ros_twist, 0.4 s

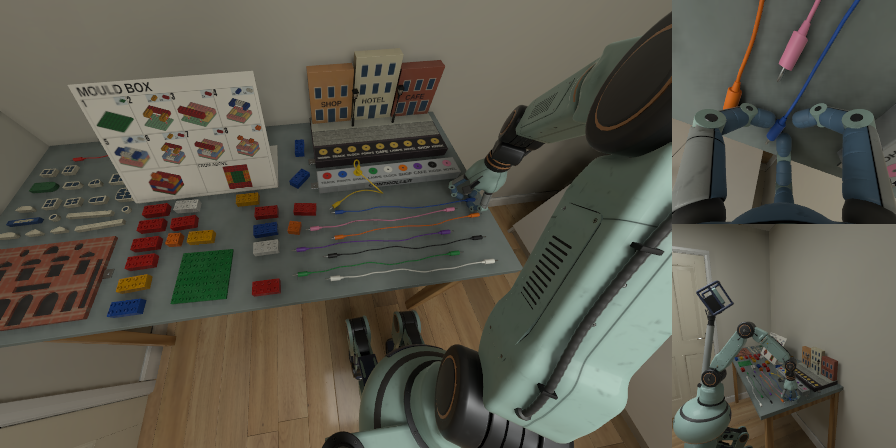R 401 -237 -1, 0 0 -100, 100 0 0, 23, tips 0 -19 132, 17 10 132, -17 10 132. Base. Camera 51 202 553, 49 -6 -87, -12 -99 0

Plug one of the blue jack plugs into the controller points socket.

twist: {linear: {x: 0.000, y: 0.001, z: 0.000}, angular: {x: 0.00, y: 0.00, z: 0.00}}
gripper: {position: 0.014}
thumb: {thumb_x: 0.000, thumb_y: 0.013, thumb_z: -0.001}
index: {index_x: -0.011, index_y: -0.005, index_z: -0.002}
middle: {middle_x: 0.010, middle_y: -0.005, middle_z: -0.002}
cmd_vel: {linear: {x: 0.000, y: 0.000}, angular: {z: 0.000}}
